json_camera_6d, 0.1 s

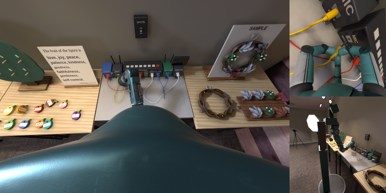R -137 -136 801, -2 -19 98, 85 -52 -8, 10, tips 0 -15 137, 9 5 135, -13 8 137. Base. Head 1 64. Camera 717, 0 -44 -90
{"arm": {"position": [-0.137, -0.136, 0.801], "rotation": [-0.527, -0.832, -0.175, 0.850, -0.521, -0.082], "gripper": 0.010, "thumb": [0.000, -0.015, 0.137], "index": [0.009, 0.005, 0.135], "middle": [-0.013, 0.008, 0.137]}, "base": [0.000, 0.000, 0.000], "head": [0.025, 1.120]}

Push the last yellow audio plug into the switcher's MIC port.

{"arm": {"position": [-0.138, -0.140, 0.804], "rotation": [-0.524, -0.823, -0.218, 0.851, -0.513, -0.110], "gripper": 0.000, "thumb": [0.000, -0.007, 0.130], "index": [0.008, 0.005, 0.136], "middle": [-0.003, -0.001, 0.127]}, "base": [0.000, 0.000, 0.000], "head": [0.025, 1.120]}
